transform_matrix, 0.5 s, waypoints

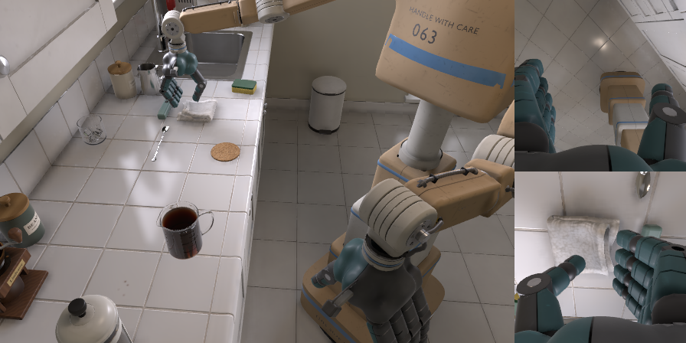R 406 -749 82, -2 1 -100, 73 -68 -2, 46, tips 0 -37 180, 43 34 183, 14 34 183, -14 34 183, -43 34 183. L 652 241 182, 0 0 -100, 0 -100 0, 156, tips 0 97 180, 43 -93 183, 14 -93 183, -14 -93 183, -43 -93 183. Camera 999 372 817, -48 -57 -67, -76 65 0
right matrix: 0.682 0.731 -0.020 0.406 0.731 -0.682 0.006 -0.749 -0.010 -0.019 -1.000 0.082; gripper: 0.046; thumb: 0.000 -0.037 0.180; index: 0.043 0.034 0.183; middle: 0.014 0.034 0.183; ring: -0.014 0.034 0.183; little: -0.043 0.034 0.183
left matrix: 1.000 0.000 -0.002 0.652 0.000 -1.000 0.002 0.241 -0.002 -0.002 -1.000 0.182; gripper: 0.156; thumb: 0.000 0.097 0.180; index: 0.043 -0.093 0.183; middle: 0.014 -0.093 0.183; ring: -0.014 -0.093 0.183; little: -0.043 -0.093 0.183

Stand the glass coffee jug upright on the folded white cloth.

right matrix: 0.685 0.729 0.009 0.417 0.729 -0.685 -0.014 -0.759 -0.004 0.016 -1.000 0.094; gripper: 0.047; thumb: 0.000 -0.038 0.180; index: 0.043 0.035 0.183; little: -0.043 0.035 0.183
left matrix: 1.000 0.000 -0.003 0.653 0.000 -1.000 0.003 0.241 -0.003 -0.003 -1.000 0.181
